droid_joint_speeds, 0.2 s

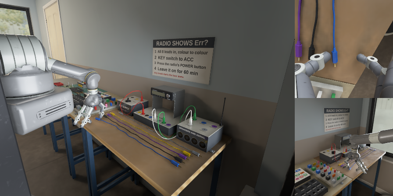R joints -69 87 -68 111 -61 -81 -6, 532 135 880, 0 0 -100, -98 22 0, 64, tips 0 -45 170, 30 122 159, 0 42 172, -30 125 157. Torso joints 911. Base. Camera -263 -508 1323, 90 32 -29, 34 -94 1

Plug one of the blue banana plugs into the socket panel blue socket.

[0.03, 0.01, -0.01, -0.03, 0.00, -0.01, -0.04, 0.64, 0.000, 0.023, -0.033, 0.000, -0.002, 0.006, 0.000, -0.023, -0.034, 0.000, 0.000, 0.000, 0.000, 0.000, 0.000, 0.00]
